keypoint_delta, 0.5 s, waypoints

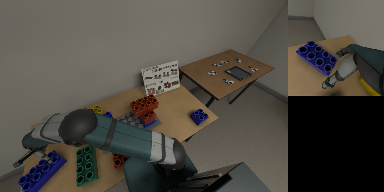R -567 686 137, 7 95 -30, -85 21 48, 96, tips 16 -12 123, 21 105 124, 4 107 126. Base. Camera 856, 0 75 66, 100 0 0

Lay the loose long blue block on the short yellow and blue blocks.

R427527456492496488494497490i500500500m500500500 B500500500
